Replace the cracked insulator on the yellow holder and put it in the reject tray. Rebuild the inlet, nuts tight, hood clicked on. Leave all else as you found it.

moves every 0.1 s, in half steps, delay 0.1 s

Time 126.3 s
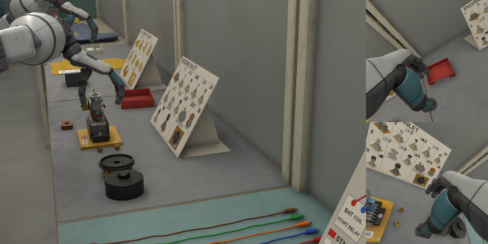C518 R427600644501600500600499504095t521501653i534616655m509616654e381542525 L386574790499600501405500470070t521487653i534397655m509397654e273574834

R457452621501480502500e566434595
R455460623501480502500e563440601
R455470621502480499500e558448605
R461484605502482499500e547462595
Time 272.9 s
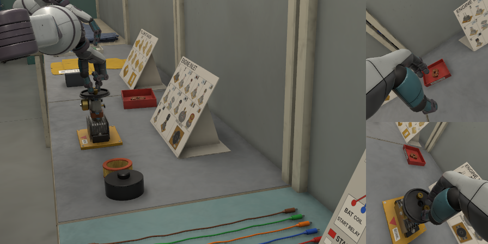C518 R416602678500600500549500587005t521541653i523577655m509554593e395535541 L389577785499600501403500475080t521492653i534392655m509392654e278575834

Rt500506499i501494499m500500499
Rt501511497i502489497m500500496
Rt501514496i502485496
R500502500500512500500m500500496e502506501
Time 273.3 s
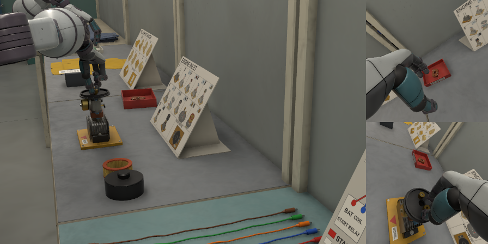C518 R417602678500600501541499591003t522542653i524576655m509554590e394537539 L389576785499600501403500475080t521492653i534392655m509392654e278575834

R500502500500538500500m500500496
R500502500498560501500i502487496m500500496
R498502501498572501500t502512496i502489496m500500496
R498502501499580498500t502510497i502490497m500500496
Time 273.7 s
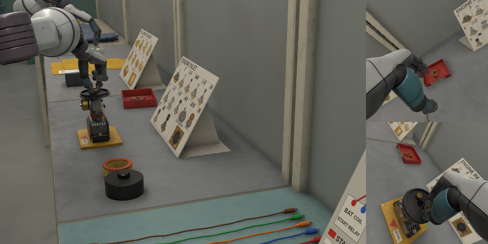C518 R416602678499600501566500575003t521542653i524576655m509554585e395537541 L389576785499600501403500475080t521492653i534392655m509392654e278575834

R499500498499584498500m500500496e536466569
R498500501498590499500t502512496i501487496m500500496
R498500501496598499500t502513496i501487496m500501497e551448617
R498500501496604499500i502486496
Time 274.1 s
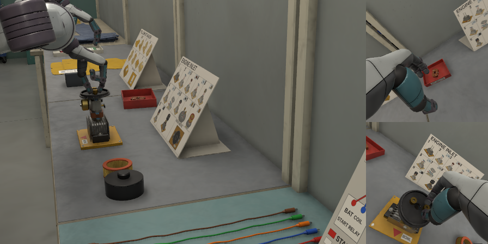C518 R416602678499600502598500522003t521543653i524576655m509555580e402531554 L389576785499600501403499475080t521492653i534392655m509392654e278575834

R498500501496610499500e546460639
R498500501496616499500
R498498501493612498500e539500620
R498500501494602500500
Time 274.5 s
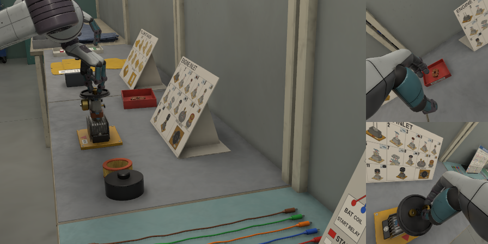C518 R416602679500600503583501445003t522543653i524576655m509556579e412524579 L389577785499600501403499475080t521492653i534392655m509392654e278575834

R498500501496600501500
R500500500496608501500e513500565
R500498500496618501500e507496552
R499498502496622501500e504498532
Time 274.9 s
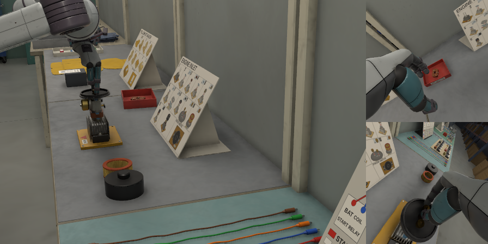C518 R416602679501600501522501402003t522542653i524575655m509556579e416527595 L389576785499600501403499475080t521492653i534392655m509392654e278575834

R501500502499622502500
R500500500501622502500e500508485
R500500500500622500500
R500500500500622500500
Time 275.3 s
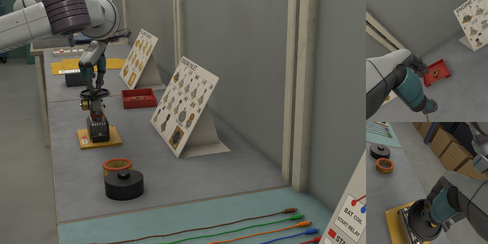C518 R417602679501600499437500422003t522542653i524576655m509556579e417528597 L389577785499600501403499475080t521492653i534392655m509392654e278575834

R502500499502624501500e486508421
R501500498502624501500
R499500498502622501500
R499500498504622499500e460502386
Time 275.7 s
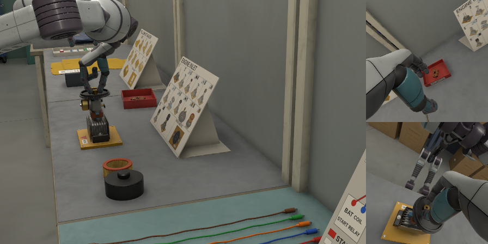C518 R417602679500600498400500500003t522542653i524575655m509556579e414529583 L389577785499600501403500475080t521492653i534392655m509392654e278575834

R499500498504622499500
R499500498504618499500e440482387
R499500498504612499500t502511497i501490497
R499500498503600497500t501504499i500496499
